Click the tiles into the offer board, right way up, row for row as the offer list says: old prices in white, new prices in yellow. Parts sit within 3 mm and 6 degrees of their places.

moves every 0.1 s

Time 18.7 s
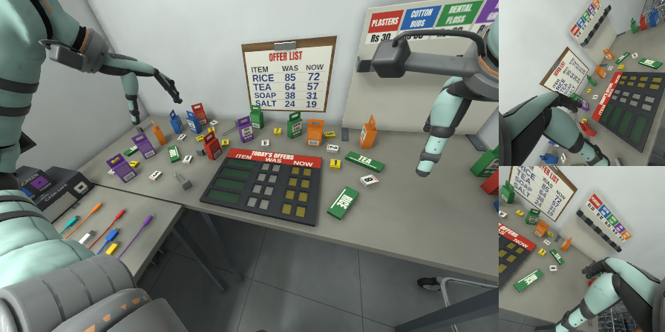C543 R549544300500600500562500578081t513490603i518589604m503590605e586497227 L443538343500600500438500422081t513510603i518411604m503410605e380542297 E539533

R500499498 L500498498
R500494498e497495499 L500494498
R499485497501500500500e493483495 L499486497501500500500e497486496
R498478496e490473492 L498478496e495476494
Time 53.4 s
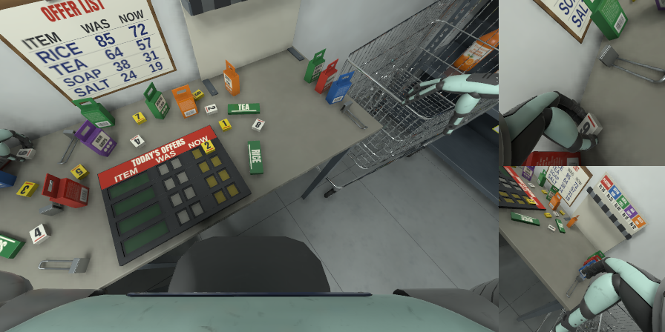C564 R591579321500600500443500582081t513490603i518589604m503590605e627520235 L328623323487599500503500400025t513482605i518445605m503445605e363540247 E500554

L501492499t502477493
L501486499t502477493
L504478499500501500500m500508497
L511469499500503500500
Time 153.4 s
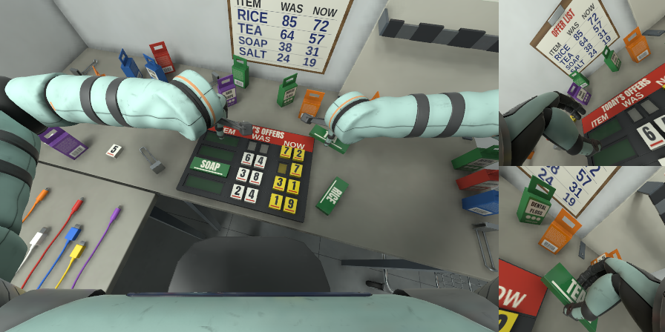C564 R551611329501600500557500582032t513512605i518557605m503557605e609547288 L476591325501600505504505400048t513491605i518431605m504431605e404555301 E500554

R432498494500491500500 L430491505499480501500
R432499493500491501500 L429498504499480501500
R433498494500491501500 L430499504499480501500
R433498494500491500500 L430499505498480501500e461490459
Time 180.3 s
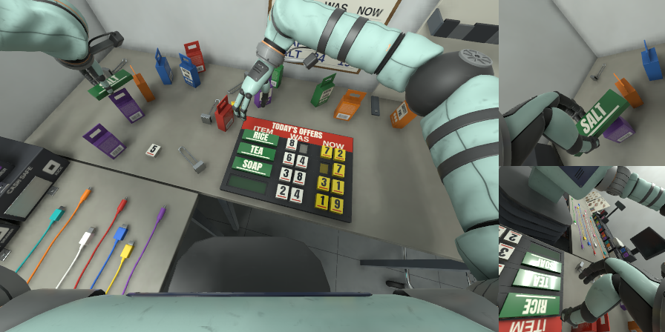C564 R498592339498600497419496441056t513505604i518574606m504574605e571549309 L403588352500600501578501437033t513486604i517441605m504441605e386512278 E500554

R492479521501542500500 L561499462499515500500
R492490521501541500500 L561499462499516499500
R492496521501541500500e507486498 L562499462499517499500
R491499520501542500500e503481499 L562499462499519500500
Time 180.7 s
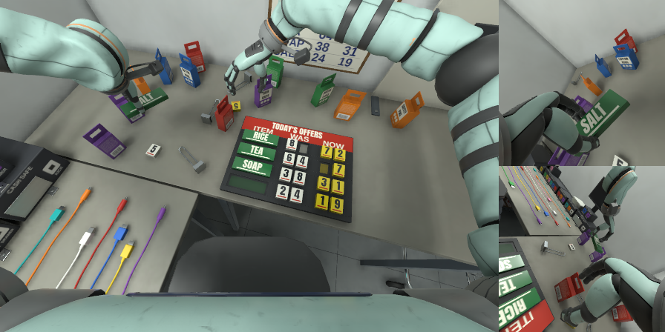C564 R494586349498600499400498501056t513505604i518574606m504574605e577543308 L430588336499600501561501421033t513486604i517441605m504441605e390508280 E500554

R491501520501542500500e496478500 L562499462499521500500
R491504521501541500500e488475501 L562500462499522499500
R491512521501541499500e479479503 L562499462499524499500
R491522521500541499500 L561501462499526499500
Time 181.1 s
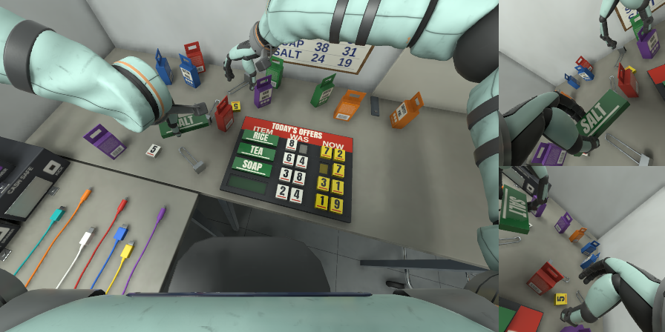C564 R490589359499600500420499560056t513505604i518574606m504574605e572533308 L457588320499600501531501405033t513486604i517441605m504441605e403504288 E500554

R491529521500541499500 L561508462499527499500
R491533521501541499500 L560518463499528499500
R492534519501537499500 L554531466499527499500
R494531516501531499500 L546542470499523499500
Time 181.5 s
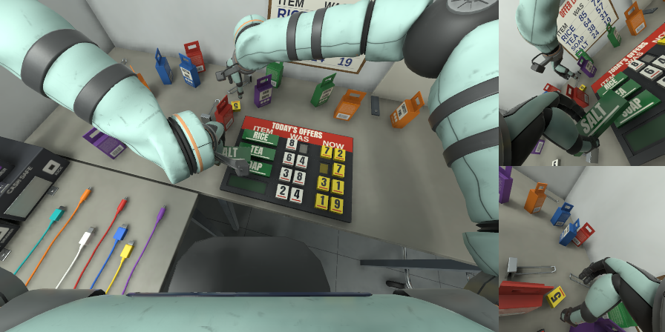C564 R486603368499600499469501595056t513505604i518574606m504574605e555534310 L482596305499600501490501400033t513486604i517441605m504441605e424508300 E500554

R496522510501521499500 L531546480499516499500
R498512504501511499500 L516543489499509499500e521542516
L507530493
R500500498 L502516496
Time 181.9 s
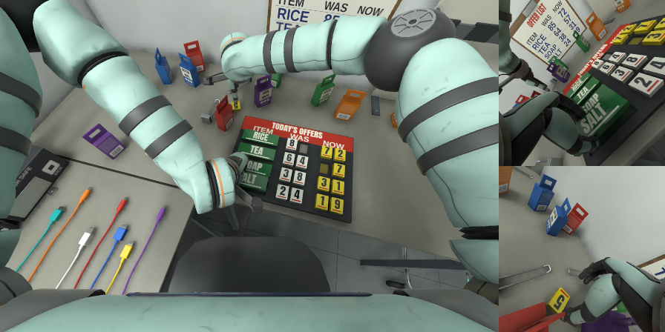C564 R485610371499600499489500599056t513505604i518574606m504574605e547539310 L491614299499600500475500403032t513486604i517441605m504441605e436524307 E500554

L500506498
hold
hold
hold
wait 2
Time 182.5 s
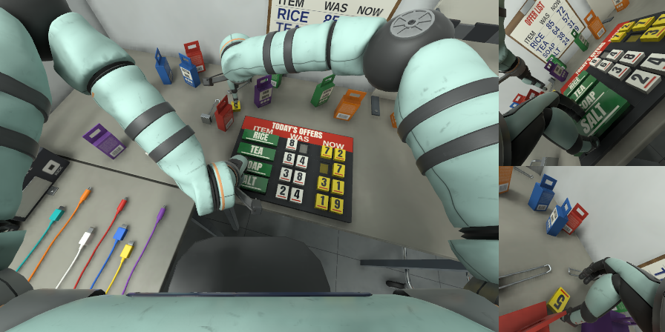C564 R484610371500600500489500599056t513505604i518574606m504574605e547539310 L490616299500600500475500403032t513486604i517441605m504441605e436526308 E500554

L500499499
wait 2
R501508499t500504500i500498500m500497500 L501501499500501499500
R501518498t500506500i500496500m500495500 L501504500500502497500
R500522498500501500500t500506500i500496500m500495500 L501505500
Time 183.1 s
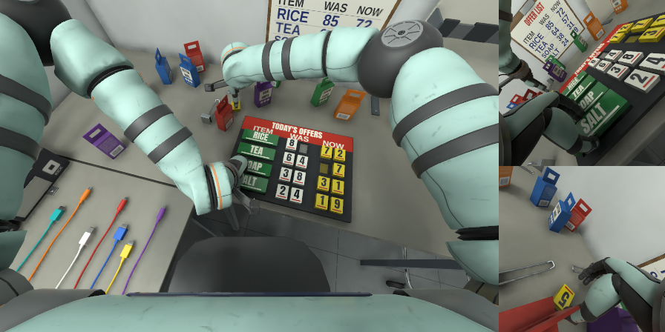C564 R485615371500600500489500599049t513509604i518571606m504570605e546542310 L491617300502600500473501404032t513486604i517441605m504441605e434528308 E500554

R500523498t500505500i500496500m500495500 L501505499
R501517499t500504500i500495500m500495500e492511498 L500504499
R501509498501500500500t500504500m500495500e494506499 L500503499
R500502498t500504500i500495500m500495500 L500502498
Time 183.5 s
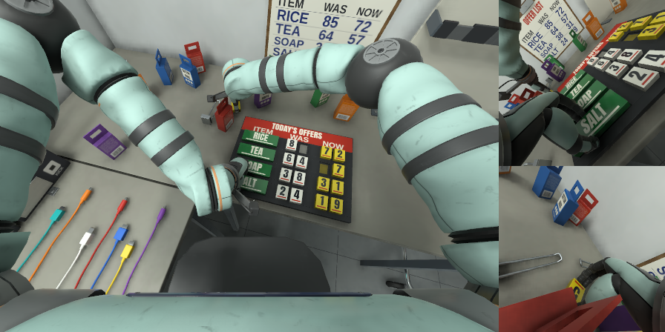C564 R485623371500600500490500599039t513514604i517566606m504565605e544546310 L491620300503600500473501404032t513486605i517441605m504441605e434531309 E500554

R500501499t500504500i500495500m500495500 L500502499
Rt500504500i500494500m500495500
Rt500499500i500494500m500500499 L500501500499500500500
Rt500504499i500497499m500498499
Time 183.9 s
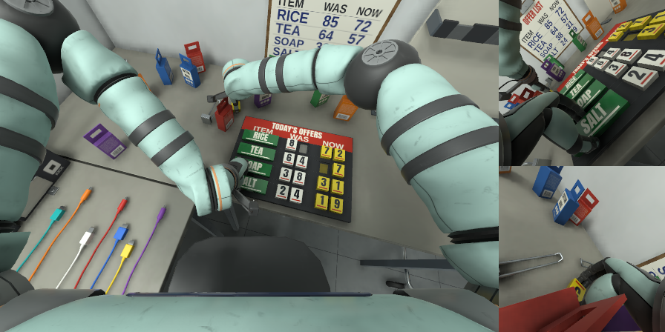C564 R485623371500600500490500599036t513513604i518561606m504562605e544547310 L491620300503600500473501404032t513487605i517442605m504442604e434531309 E500554

Rt500513498i500493498m500496499 Lt500477494m500507498
Rt501522495i500489497m500493498
Rt502523495i500487497m500493498 L501498500
Ri499486497m500492498 L500495499
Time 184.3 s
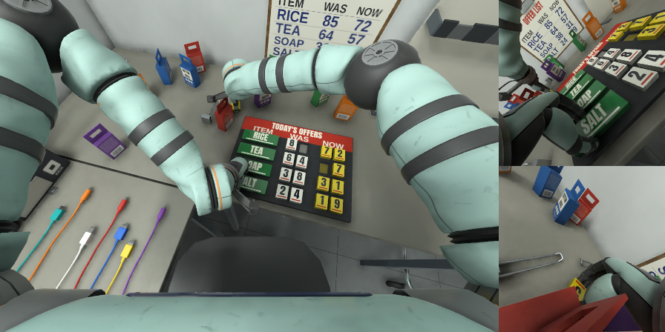C564 R485623371500600500490500599033t513516604i518561605m504561605e544547310 L491619300503600500473501404032t512486604i517442605m503441605e434531309 E500554

L500493499
L501493499
hold
hold
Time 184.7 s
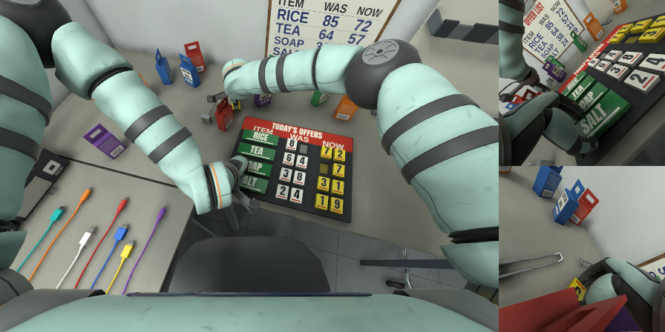C564 R485623371500600500490500599033t513516604i517561605m503561605e544547310 L491618300503600499473500404032t511486604i517442605m503441605e434529308 E500554

hold
L501501499500499500500t503477494m500508498
L501503500500497499500
L501504500
L501504499
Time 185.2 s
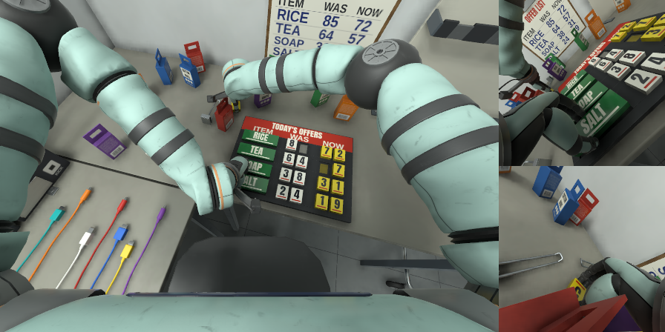C564 R485623371500600500490500599033t513516604i517561605m503561605e544547310 L491619300504600499476500403032t512486604i517442605m503441605e434531309 E500554

hold
hold
hold
L500498500
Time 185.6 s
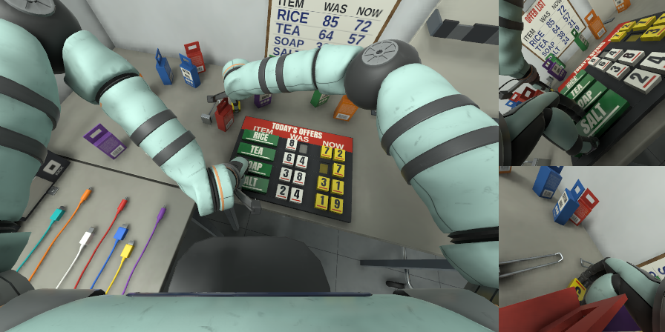C564 R485623371500600500490500599033t513516604i517561605m503561605e544547310 L491619300504600500476501403032t512486604i517442605m503442605e434531309 E500554

L500495500
L500493499
L500493498
hold
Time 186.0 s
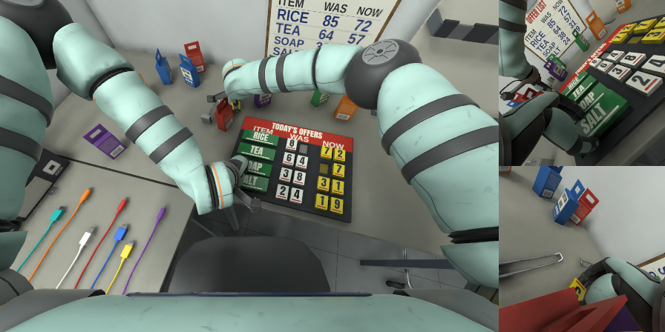C564 R485623371500600500490500599033t513516604i517561605m503561605e544547310 L491617300504600499476500403032t512486604i517441605m503441605e434529308 E500554

L501498499
hold
hold
L500501499501502500500
L500504499501504500500
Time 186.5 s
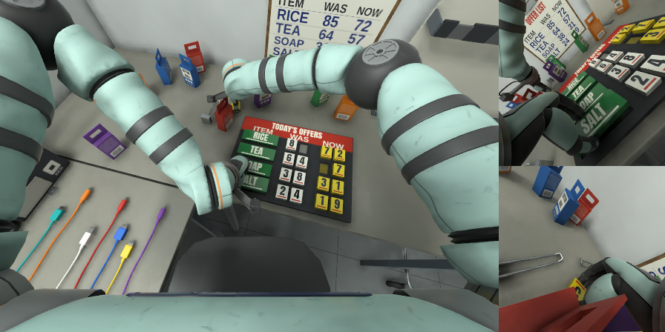C564 R485623371500600500490500599033t513516604i517561605m503561605e544547310 L491618300503600500474501404032t512486604i517441605m503441605e433530309 E500554

L499505499501503500500
L500504499
L500502499
hold
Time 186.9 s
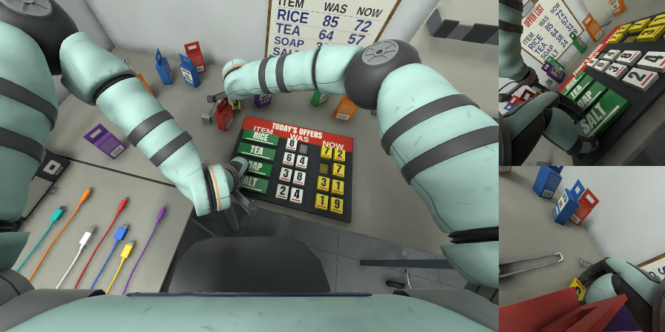C564 R485623371500600500490500599033t513516604i517561605m503561605e544547310 L491619300504600501472502404032t512486604i517442605m503442605e433532309 E500554

hold
Lt500488498i500507498m500504499
L500500499t499500500i500500501m500499500
Lt500501500i500499500
L500499499t500501500i500498500m500498500
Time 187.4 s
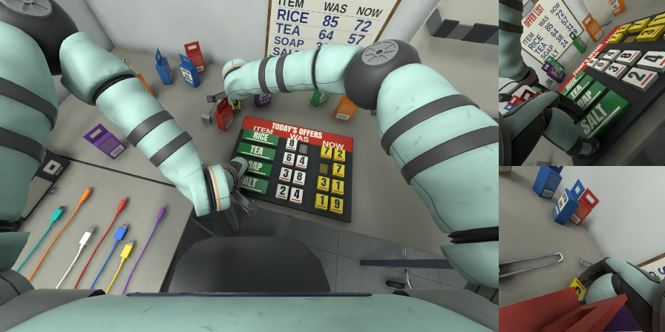C564 R485623371500600500490500599033t513516604i517561605m503561605e544547310 L491619300504600501472502404035t512489604i517441606m503441605e433532309 E500554

L500498499t500501499i500498499m500497500
L501496500t500502500i500497500m500496500
L501492500t500503500i500494500m500491500
L502489500t500501500e501488498
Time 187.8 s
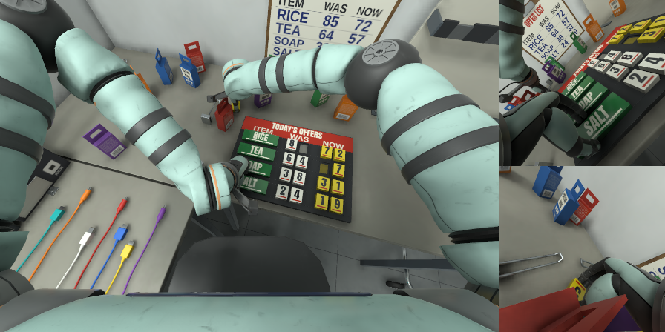C564 R485623371500600500490500599033t513516604i517561605m503561605e544547310 L491618300504600501472502404042t512491604i517437605m503437605e433530309 E500554

Rt501522494i500487497 L511491507503500499500t500498500m500496500
L520495515506500498500i501498500
L515502511
L505508503
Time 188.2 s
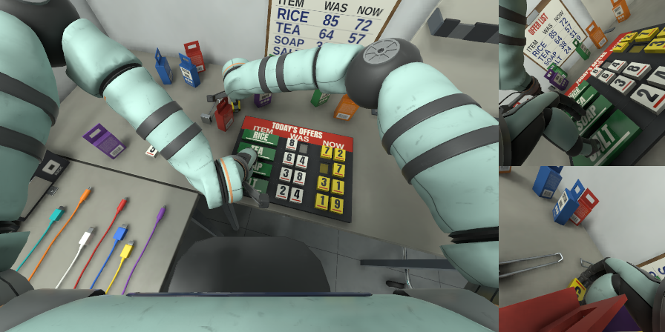C564 R485622371500600500490500599033t513516604i517561605m503561605e544547310 L497616305505600506472507404044t512489604i518433605m503432605e437529309 E500554

L501510499
L500512499t501499501e498518502
L499512500e498518502
Le499513502
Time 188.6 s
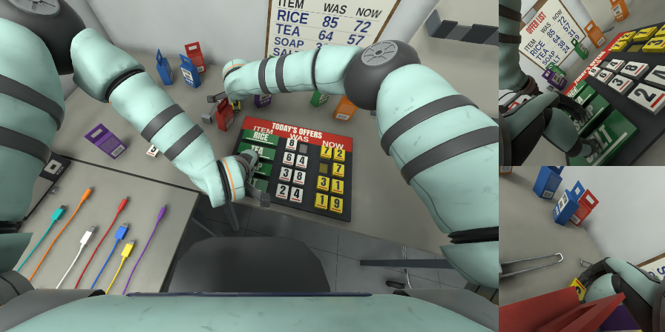C563 R485623372500600501490499599033t513516604i517561605m503561605e544547311 L497618306505600505472506404043t511488603i518433605m503432605e436532310 E500554

Lt503500502
Lt503501502
L501499500500500500500
hold
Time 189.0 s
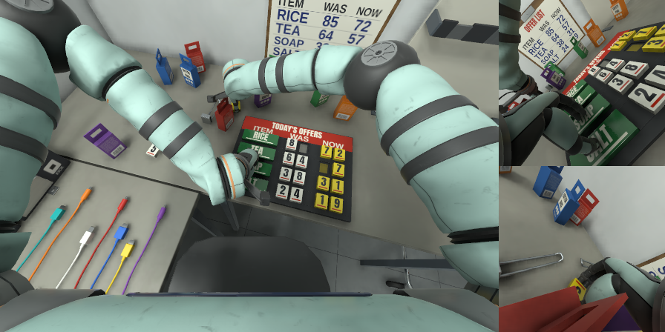C564 R485623372500600500490500599033t513516604i517561605m503561605e544547310 L497617305505600502472503404043t513488605i518433605m503432605e435531309 E500554

R501498499
Lt500499500
hold
L500499499500500500500
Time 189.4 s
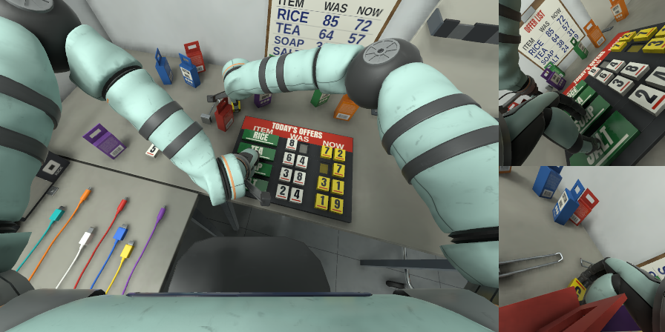C564 R485623371500600500490500599033t513516604i517561605m503561605e544547310 L498617305505600503471504404043t513489605i518433605m503432605e435531309 E500554

hold
Lt500500499
hold
Lt499500499
R500494498 Lt499506500i500495500m500495500
